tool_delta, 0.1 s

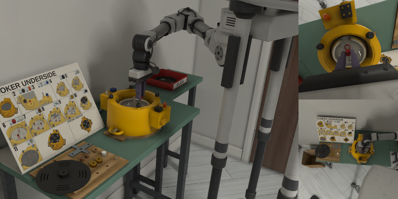R -16 534 1244, 0 100 0, -55 0 -84, 16. Base. Camera 1447, 2 41 91, 100 -4 0

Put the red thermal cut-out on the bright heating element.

R499496522500500500484 B500500500
